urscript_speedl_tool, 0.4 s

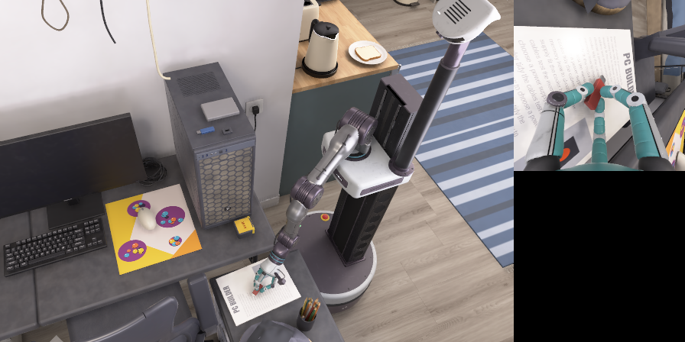R 64 1551 675, -46 71 -54, -89 -35 30, 13, tips 0 -16 123, 7 4 120, -14 8 123. Camera 1584, 3 78 62, 100 -4 0

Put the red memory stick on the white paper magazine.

speedl(in_tool([-0.034, -0.019, -0.002, 0.00, 0.00, 0.00]), a=5)
rq_move(255)
set_thumb([0.000, 0.000, 0.000])
set_index([0.000, 0.000, 0.000])
set_middle([0.000, 0.000, 0.000])
